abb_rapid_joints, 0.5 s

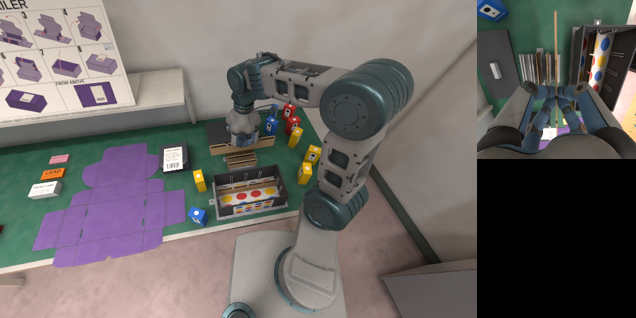R joints 15 -61 8 109 0 63 -106, 459 207 192, 1 1 -100, -89 46 0, 4, tips 0 -12 156, 11 0 156, 0 11 156, -11 0 156. Torso joints 584. Base. Head 6 56. Camera 11 171 744, 56 6 -83, 11 -99 0
MoveAbsJ [14.7,-61.0,7.8,108.9,0.0,62.8,-106.4], vmax, fine, tool0;
g_MoveTo 3.9;
Set_thumb [0.0,-11.7,155.8];
Set_index [10.9,0.0,156.5];
Set_middle [0.0,11.2,156.3];
Set_ring [-11.4,0.0,156.4];
Set_torso [584.0];
Set_base [0.0,0.0,0.0];
Set_head [6.5,55.9];

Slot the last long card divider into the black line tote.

MoveAbsJ [16.5,-76.3,-11.2,131.3,-0.5,60.0,-92.4], vmax, fine, tool0;
g_MoveTo 0.0;
Set_thumb [0.0,3.0,146.9];
Set_index [-14.1,0.0,140.0];
Set_middle [0.0,-11.0,141.0];
Set_ring [13.3,0.0,140.1];
